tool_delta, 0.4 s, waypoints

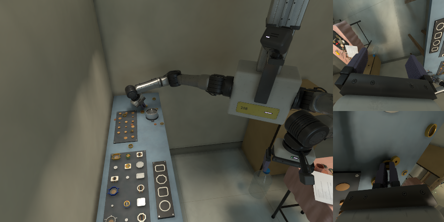R -190 887 1253, 40 88 25, 64 -46 61, 9. L 359 528 394, 0 100 0, -93 0 36, 94. Camera 914, -1 60 80, 100 1 0

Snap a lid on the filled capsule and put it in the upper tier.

R490502482512502498498 L500500500500500500500
